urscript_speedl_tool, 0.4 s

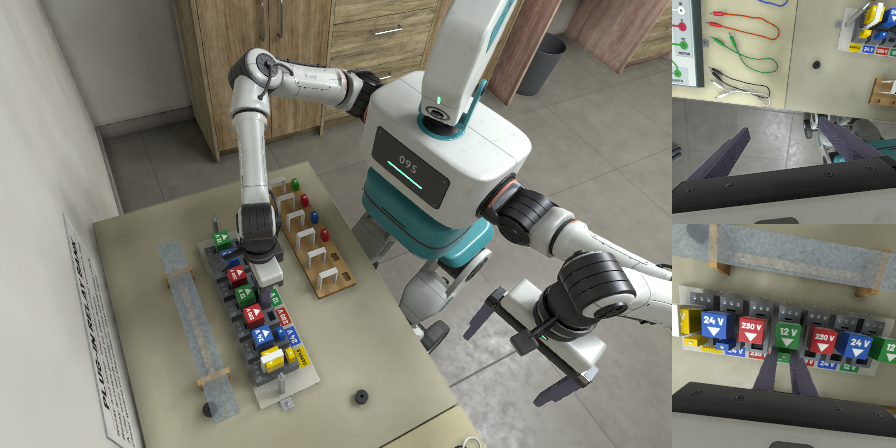R -78 896 476, 0 100 0, -46 0 89, 21. L 338 674 249, 0 100 0, -67 0 74, 128. Base. Camera 952, 8 80 60, 100 -10 0

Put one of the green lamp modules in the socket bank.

speedl(in_tool([0.000, 0.000, 0.035, 0.00, 0.00, 0.00]), a=5) # right
rq_move(234) # right
speedl(in_tool([0.000, 0.000, 0.000, 0.00, 0.00, 0.00]), a=5) # left
rq_move(0) # left
set_base([0.000, 0.000, 0.000])
